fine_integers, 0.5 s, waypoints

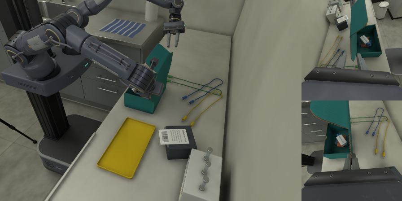R 656 -159 179, 0 67 -74, 100 0 0, 2. L 647 190 238, 16 -73 -66, -96 3 -27, 32. Base. Camera 838 -819 720, -21 73 -66, 95 32 6
65568,-15871,17879,-17934,-17893,-6904,246,64725,18989,23826,16634,-19418,10140,3248,0,0,0

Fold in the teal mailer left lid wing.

65574,-15876,17862,-17961,-17916,-6863,407,65520,20075,22149,17948,-17995,6992,3248,-2,-5,1
